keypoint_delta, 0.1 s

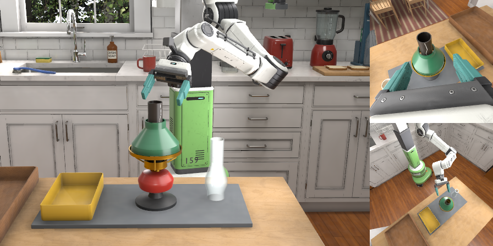R -62 278 1286, -30 58 -75, -95 -10 30, 94. Camera 575, 0 27 96, 100 -1 0

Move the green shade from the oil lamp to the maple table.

R504502495510488494509503492
